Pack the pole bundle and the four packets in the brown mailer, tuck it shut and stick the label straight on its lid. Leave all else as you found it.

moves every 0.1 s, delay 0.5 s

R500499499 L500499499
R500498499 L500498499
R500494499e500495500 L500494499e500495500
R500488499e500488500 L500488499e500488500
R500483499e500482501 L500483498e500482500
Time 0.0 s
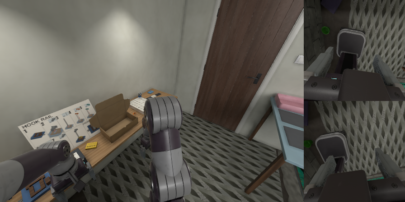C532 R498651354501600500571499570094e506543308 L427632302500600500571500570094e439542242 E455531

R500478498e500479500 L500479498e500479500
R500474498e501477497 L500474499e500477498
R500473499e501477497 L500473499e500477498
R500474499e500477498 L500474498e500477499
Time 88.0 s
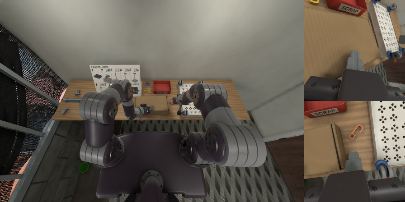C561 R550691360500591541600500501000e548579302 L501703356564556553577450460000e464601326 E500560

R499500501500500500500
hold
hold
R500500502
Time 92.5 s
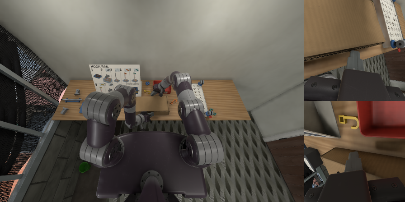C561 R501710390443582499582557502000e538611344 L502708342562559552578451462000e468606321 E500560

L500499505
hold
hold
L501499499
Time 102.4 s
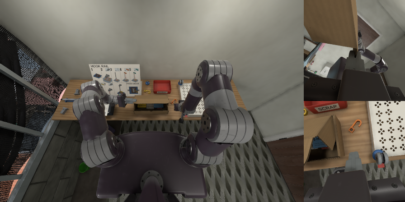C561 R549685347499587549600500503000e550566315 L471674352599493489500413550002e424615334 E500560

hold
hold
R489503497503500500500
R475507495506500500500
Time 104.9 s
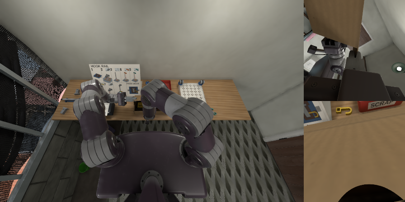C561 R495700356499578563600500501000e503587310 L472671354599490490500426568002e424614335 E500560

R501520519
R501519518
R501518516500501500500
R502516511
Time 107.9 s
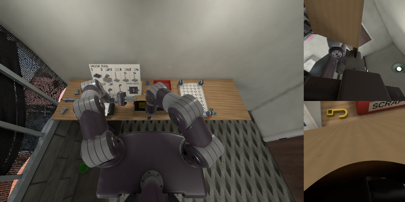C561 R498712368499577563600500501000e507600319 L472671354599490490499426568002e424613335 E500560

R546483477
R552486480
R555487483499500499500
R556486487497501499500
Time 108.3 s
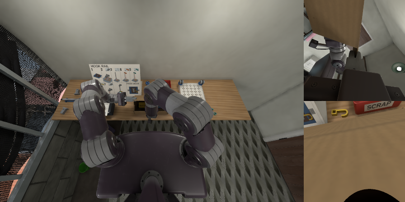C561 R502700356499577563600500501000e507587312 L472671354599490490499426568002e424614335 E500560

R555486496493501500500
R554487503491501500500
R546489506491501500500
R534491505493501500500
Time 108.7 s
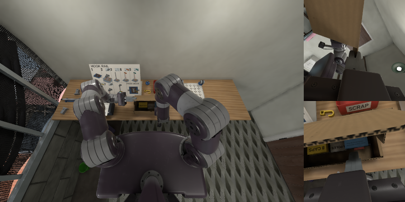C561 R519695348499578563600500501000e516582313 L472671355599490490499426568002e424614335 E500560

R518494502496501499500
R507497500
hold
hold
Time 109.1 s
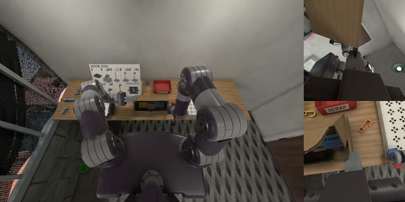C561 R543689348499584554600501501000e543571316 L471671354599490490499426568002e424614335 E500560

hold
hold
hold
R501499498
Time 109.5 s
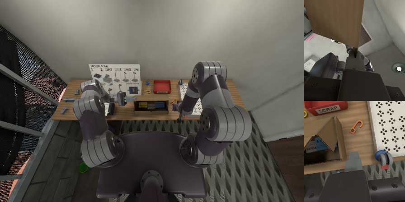C561 R548687348500586551600500500000e547569316 L471671354599490490499426568002e424614335 E500560

hold
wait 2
L500501497505500500500
L500504495511500500500
L500506494515500500500
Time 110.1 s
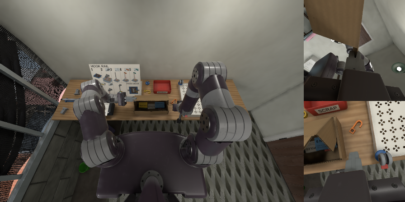C561 R548687348500586551600500500000e547569316 L471671354599490490499426568002e424614335 E500560

L500506494516500500500
L500507494517500500500
L500507494517500500500
L500507494517500500500
L500508495517500500500
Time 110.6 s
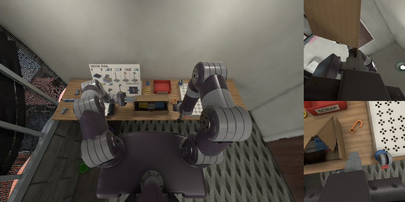C561 R548687348500586551600500500000e547569316 L471673353599492489500420559002e424614335 E500560

L501508495517499500500
L501508495517499500500
L500508495517500500500
L500508496517500500500
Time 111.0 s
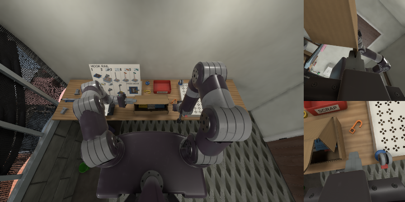C561 R548687348500586551600500500000e547569316 L471675351599494488499409540002e424615334 E500560

L500508496518500500500
L500508496518500500500
L500509496517500500500
L500509497517500500500
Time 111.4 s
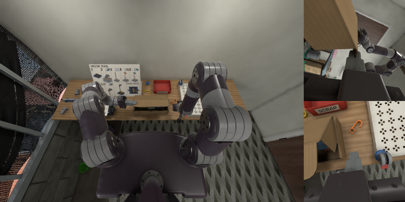C561 R548687348500586551600500500000e547569316 L472679349599498487499401513002e423617333 E500560

L501507498515499500500
L501506498513500501522
L500504498508500500500
hold
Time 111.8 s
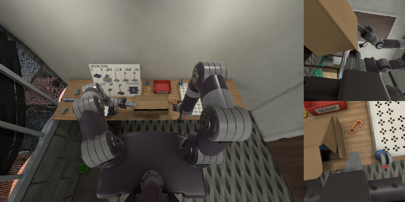C561 R548687348500586551600500500000e547569316 L471683348599501487500401487002e423618332 E500560

hold
hold
hold
L501499499
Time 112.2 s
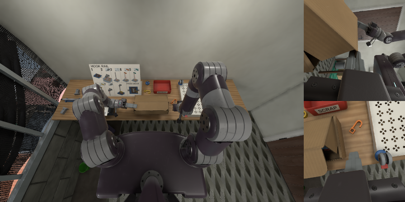C561 R548687348500586551600500500000e547569316 L472686347599505487500406467002e423620332 E500560

hold
hold
hold
R498497511496499505500 L489498500
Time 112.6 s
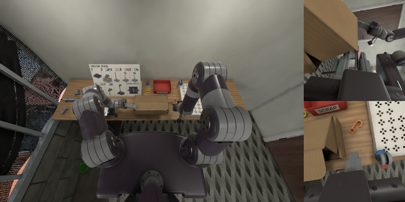C561 R548687348500586551600500500000e547569316 L471687347599504488500406466024e423620332 E500560

R496495523492497510500 L478498501500500501476
R497493531490496512500 L476496501501499502500
R497492532490496513500 L480494499502498503500
R497491533489497513500 L483491496503497504500
R493493532489497513500 L490485490505494507500
R489495531490496513500 L497480485507491511500
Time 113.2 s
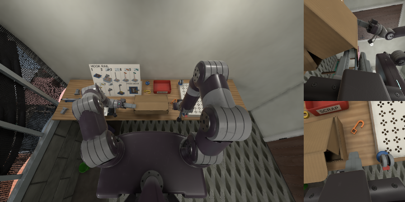C561 R547687351496588547600504501000e548568316 L468686347599504488500406466024e422620332 E500560

R484496530490496513500 L505480482508490514500
R474499529490497512500 L516486483509488516500
R463503528491497511500 L526494486511487518500
R456505525493497509500 L533500488511486520500
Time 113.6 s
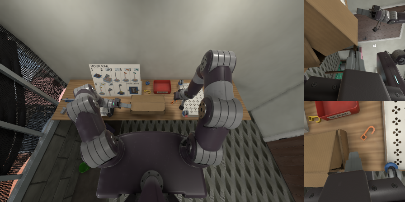C561 R546684365478592533597522504000e555565324 L460684346599510492506407464002e416616329 E500560

R453506523494498508500 L538503489511486520500
R451507522494498508500 L544504489510487519500
R451507522495498508500 L548505491509488518500
R452509521495498508500 L550505494508490516500
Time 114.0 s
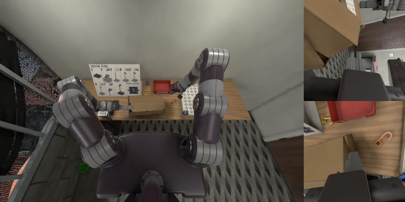C561 R535684379459590516591541503000e554572336 L466677340593533515536418456003e417590321 E500560

R455515519496498508500 L547505495506492512500
R466528514497499507500 L539503497505494509500
R478537507499500505500e495533504 L527501498504496506500e544497484
R489537500 L514500498
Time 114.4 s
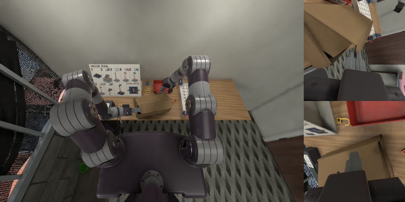C561 R518687388451587506587549502000e547582340 L481679337579550536561435456004e431582318 E500560

R495530498
R498519492
R499507487
R500501484 L500499499501500501500
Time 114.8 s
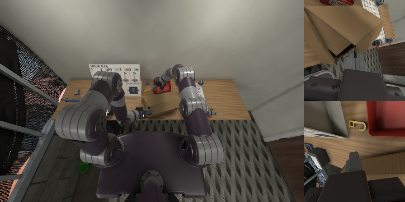C561 R501700394443582499582557500000e538605343 L500681336565558549576450459005e463579313 E500560

R500500484500500500500
R500500490
hold
hold
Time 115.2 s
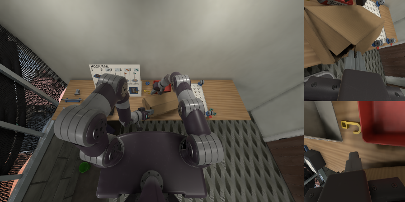C561 R500709392442582500582558500000e538613343 L501682336565558549576450459005e465579312 E500560

L498503500
L496506500
L495507500
L494507501500501501500
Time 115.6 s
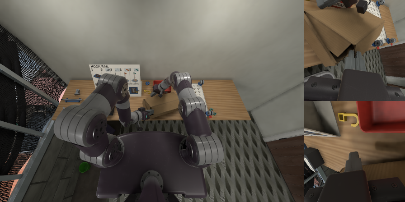C561 R500710388442582500582558500000e538610344 L501682336564558550577450459005e465579312 E500560

L494507501
L494507501500501501500
L495507500
L495506501
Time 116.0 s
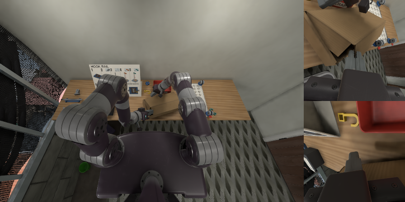C561 R500710388442582500582558500000e538610344 L500684336565558550576450459005e463582313 E500560

L495506501501501501500
L495506501
hold
L499501499500500500525
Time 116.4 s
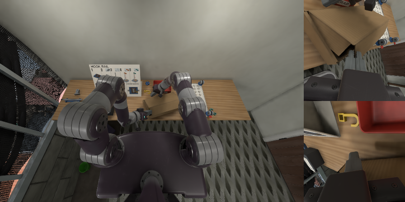C561 R500710388442582500582558500000e538610343 L497687337565558548576450458005e460585315 E500560

hold
L500499499
hold
hold
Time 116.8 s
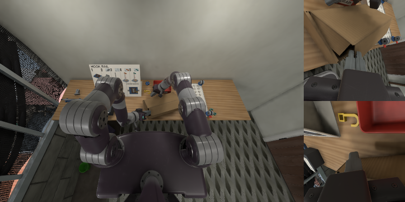C561 R500710388442582500582558500000e538610343 L495690338565558548576451457005e458587316 E500560

hold
R500499503 L500499500499502495491
R500499507 L499499500497504490500
R500499509 L498500500495505486500
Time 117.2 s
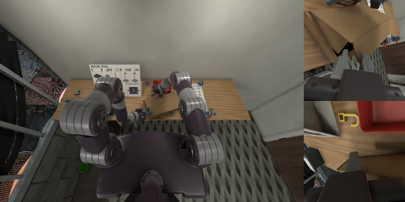C561 R500710388442582500582558500000e538610344 L495690338566558548575451457030e458588317 E500560

R500499508 L498499499495505484500
R500499505 L498498499495506484500
L498498499495506484500
L498499499495506484500
L498498499495506484500
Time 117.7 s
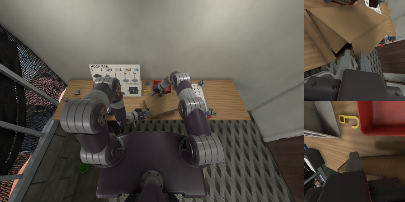C561 R500710390442582500582558500000e538612344 L495690338573553544569443456022e451591320 E500560

L497498499495506484500
L497498499495506484500
L497497499495506484500
L499497500495505485500
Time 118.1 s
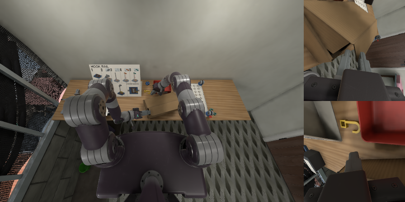C561 R500710392443582500582557500000e538614343 L495690338585540535552427456022e444598322 E500560

L507499500497503489500
L515500502499502495500
L520500502
L518500502500500500500
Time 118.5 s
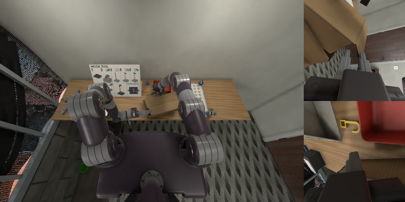C561 R500710392443582500582557500000e538614343 L493689337595520524529414458021e437608325 E500560

L512500501
hold
hold
L500500499500499500479
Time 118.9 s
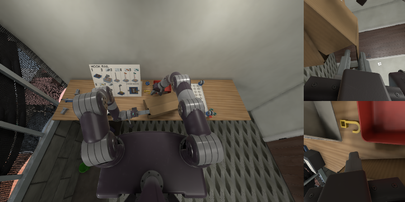C561 R500710392443582500582557500000e538614343 L497689338598506517512409461022e441616327 E500560

hold
hold
hold
hold
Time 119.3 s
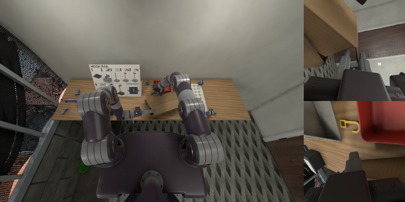C561 R500710392442582500582558500000e538614343 L501689339598506517512409462021e443617328 E500560

L500499499
hold
hold
L495498498499500499530
